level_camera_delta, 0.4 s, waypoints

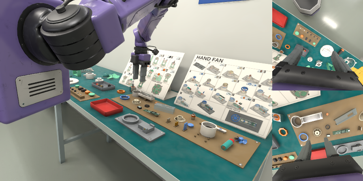R 28 205 837, 0 100 0, 65 0 -76, 43. L -406 13 969, 0 100 0, -91 0 42, 94. Base. Camera 342, 2 31 95, 100 -6 0

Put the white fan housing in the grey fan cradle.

R519526534500589499500 L500500500 B500500500
